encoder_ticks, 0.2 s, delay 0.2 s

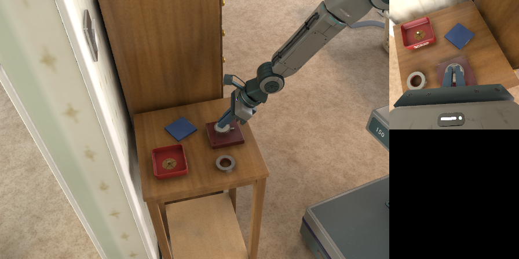R joints 26 36 0 109 -4 -2 4, 617 -270 62, 55 -26 -80, -43 -90 0, 6. Torso joints 509. Camera 938 482 889, -20 -66 -72, -93 36 -7
2339,2456,2044,3291,2005,2020,2090,6,509

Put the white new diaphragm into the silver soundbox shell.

2339,2459,2044,3291,2005,2017,2090,0,509
